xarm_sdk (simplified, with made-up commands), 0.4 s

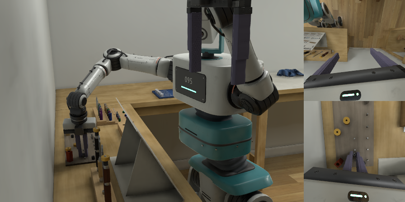R 453 -356 25, -8 -21 -97, -93 36 0, 14. L 383 485 508, 0 0 -100, 0 100 0, 128. Base. Camera 770 1033 635, -41 -87 -27, -90 43 -2
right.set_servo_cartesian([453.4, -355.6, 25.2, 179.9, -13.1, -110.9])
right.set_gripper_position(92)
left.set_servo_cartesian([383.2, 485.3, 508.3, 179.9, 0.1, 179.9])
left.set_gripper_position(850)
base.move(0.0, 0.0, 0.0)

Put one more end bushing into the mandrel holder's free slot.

right.set_servo_cartesian([453.1, -350.5, 52.4, 179.9, -13.1, -109.3])
right.set_gripper_position(0)
base.move(-0.1, 0.0, 0.0)
